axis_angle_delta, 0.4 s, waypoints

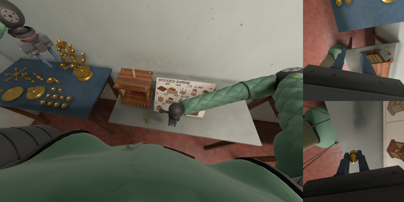R 403 -87 853, 0 0 -100, 100 0 0, 22. L 499 605 1233, 0 0 -100, 93 -38 0, 40. Base. Head 9 59. Camera 127 15 1591, 51 8 -86, 16 -99 0

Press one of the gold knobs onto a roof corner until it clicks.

right position: 6.0 7.6 13.6; rotation: -0.55 0.83 0.06 0.2; gripper: 0.0
left position: 0.0 0.1 0.0
